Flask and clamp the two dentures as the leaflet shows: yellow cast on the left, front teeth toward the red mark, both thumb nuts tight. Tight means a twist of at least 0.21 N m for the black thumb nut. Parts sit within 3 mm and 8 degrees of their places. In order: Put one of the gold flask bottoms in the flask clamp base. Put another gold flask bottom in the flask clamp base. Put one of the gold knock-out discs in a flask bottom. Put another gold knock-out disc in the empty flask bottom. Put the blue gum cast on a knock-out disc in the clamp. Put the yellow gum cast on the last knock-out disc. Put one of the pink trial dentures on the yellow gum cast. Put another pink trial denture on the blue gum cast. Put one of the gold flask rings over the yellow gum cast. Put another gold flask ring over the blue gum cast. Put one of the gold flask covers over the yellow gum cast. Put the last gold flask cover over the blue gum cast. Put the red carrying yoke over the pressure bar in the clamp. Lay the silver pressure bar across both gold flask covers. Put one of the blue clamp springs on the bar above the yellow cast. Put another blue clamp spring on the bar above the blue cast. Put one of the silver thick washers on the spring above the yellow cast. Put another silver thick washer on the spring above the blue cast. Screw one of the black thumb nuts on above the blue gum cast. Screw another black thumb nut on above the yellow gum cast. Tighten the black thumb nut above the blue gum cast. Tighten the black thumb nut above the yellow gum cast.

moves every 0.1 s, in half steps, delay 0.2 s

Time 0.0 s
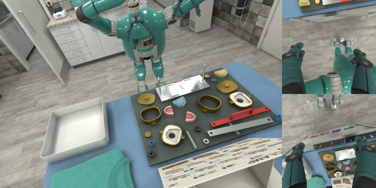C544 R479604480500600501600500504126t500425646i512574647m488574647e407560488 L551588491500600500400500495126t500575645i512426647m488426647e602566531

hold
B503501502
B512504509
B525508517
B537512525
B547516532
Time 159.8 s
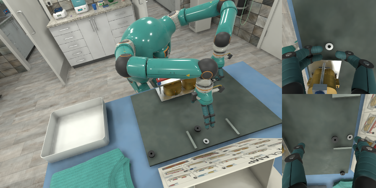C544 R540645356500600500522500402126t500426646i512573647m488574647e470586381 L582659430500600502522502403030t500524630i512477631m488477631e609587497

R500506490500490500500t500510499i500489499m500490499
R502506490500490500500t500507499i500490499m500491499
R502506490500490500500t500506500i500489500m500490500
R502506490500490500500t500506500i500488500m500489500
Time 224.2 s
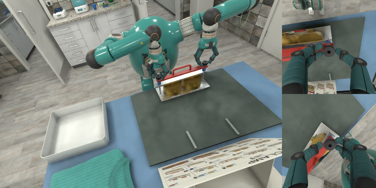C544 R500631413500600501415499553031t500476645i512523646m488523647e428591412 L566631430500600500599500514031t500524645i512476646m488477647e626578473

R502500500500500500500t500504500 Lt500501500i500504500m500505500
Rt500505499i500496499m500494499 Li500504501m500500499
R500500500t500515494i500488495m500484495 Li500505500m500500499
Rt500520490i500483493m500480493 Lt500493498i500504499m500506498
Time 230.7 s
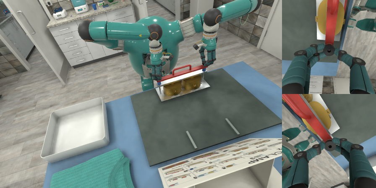C544 R501632414499600498467498406019t500482644i512516646m488520647e427562426 L567631430500600502476499597019t500520645i512482646m488487645e627582471

L486498500500532502500i500528487m500513494
L484498500i500525490m500517491
hold
hold
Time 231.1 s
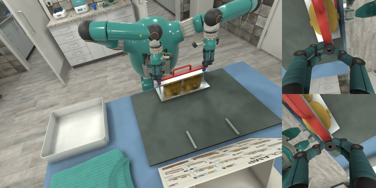C544 R501632414499600498467498406019t500482644i512516646m488521647e427562426 L568631430500600501505499600017t500520644i512481646m488491645e627581472

Rt500514495i500490496m500485495 Lt500485494i500513496m500508496
Rt500499500i500499500m500499500 Lt500501500i500501500m500500501
Rt500499500i500501500m500501500 Lt500501500i500499500m500498500
Rt500497500i500502500m500502500 Lt500502500i500498500m500497500
Rt500497500i500503500m500503500 Lt500502500i500497500m500497500
Rt500495500i500506499m500504499 Lt500505500i500495500m500491500
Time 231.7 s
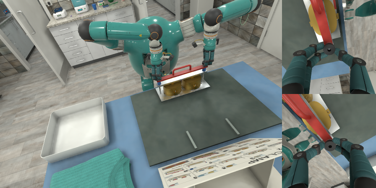C544 R501631414499600498466498406022t500481644i512517646m488523647e427562426 L567631430500600501507499600021t500522645i512480647m488489645e627581471

Rt500495501i500507500m500503500 Lt500506500m500488500
Ri500506500 Lm500488500
Lt500501500m500492500
Rt500498500i500501500 Lt500498500i500499500m500498500
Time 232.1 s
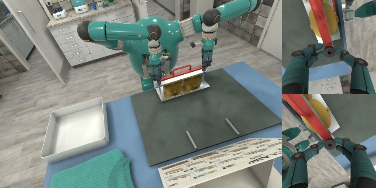C544 R499632414499600498466498406032t500476645i512524646m488526647e427562426 L565631430500600501507499600033t500527645i512476647m488479646e626581471

Lm500501500
Rt500499500i500499500
hold
hold
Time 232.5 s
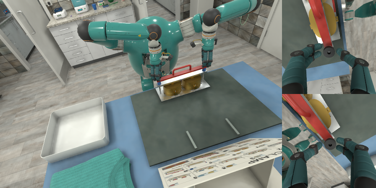C544 R500632414499600499466498406037t500473645i512527646m488527647e427562426 L565631430500600501507499600037t500527645i512474647m488473646e626581471

R492478500t500491500i500509500m500508499 L502470500
R478458498t500483500i500517500m500516499 L510442502500496500500t500505501i500495500m500495501
R442452496500500498500m500515500 L546438512498486500500t500514501i500486500m500487501
R408462494502500498500e410498530 L588456524500472500500t500516500i500484500m500484500
R392466494502500498500i500504500e398504538 L612470530500466500500
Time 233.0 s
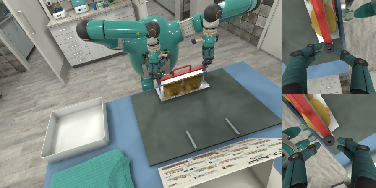C544 R498627414499600498466498406051t500465645i512533646m488533647e425561427 L566625430500600501506499600038t500528645i512473647m488473646e626580471

R396468494e404510540 L612478530500466498500
R414472494e426512534 L594486524500470498500m500498500
R440480494502500500500e452508526 L566490516500478498500
R470492496 L536496508
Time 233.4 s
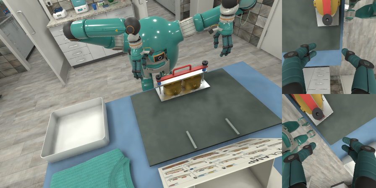C544 R474619413501600499466499406069t500456645i512543646m488542647e401562437 L590617436499600500481500598069t500543645i512458647m488457646e633587492

hold
hold
R500500500
hold
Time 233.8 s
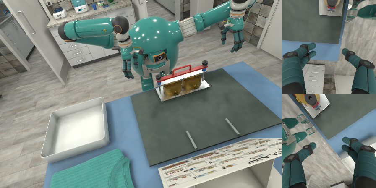C544 R468617412501600500466500406069t500456645i512543646m488542647e398563439 L597616438499600500474500597069t500544645i512458647m488457647e633588495

hold
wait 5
L500500500500498500500
hold
hold
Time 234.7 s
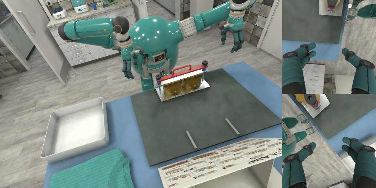C544 R468617412501600500466500406069t500456645i512543646m488542647e398563439 L596616438500600500474500597069t500544645i512458647m488457647e633588495

hold
hold
hold
hold
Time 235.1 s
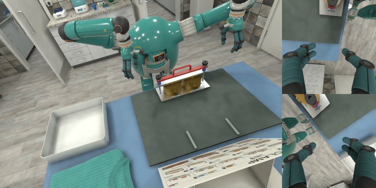C544 R468617412501600500466500406069t500456645i512543646m488542647e398563438 L596616438500600500473500596069t500544645i512458647m488457647e633588495

done
